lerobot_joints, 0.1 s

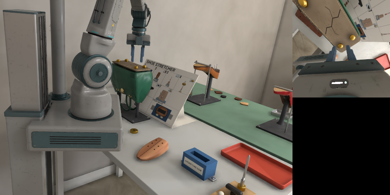R joints -26 13 41 115 -11 55 164, 258 363 318, 1 0 -100, 100 -3 1, 33. Torso joints 555. Base. Camera 104 -886 555, 16 93 -32, 99 -14 9
{"j1.pos": -25.7, "j2.pos": 12.9, "j3.pos": 40.8, "j4.pos": 115.1, "j5.pos": -10.9, "j6.pos": 55.2, "j7.pos": 163.7, "grip.pos": 30, "t1.pos": 555.1, "forward.pos": 0.0, "left.pos": 0.0, "turn_left.pos": 0.0}

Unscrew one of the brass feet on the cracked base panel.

{"j1.pos": -25.8, "j2.pos": 13.1, "j3.pos": 40.6, "j4.pos": 116.2, "j5.pos": -11.2, "j6.pos": 54.0, "j7.pos": 164.0, "grip.pos": 30, "t1.pos": 555.0, "forward.pos": 0.0, "left.pos": 0.0, "turn_left.pos": 0.0}
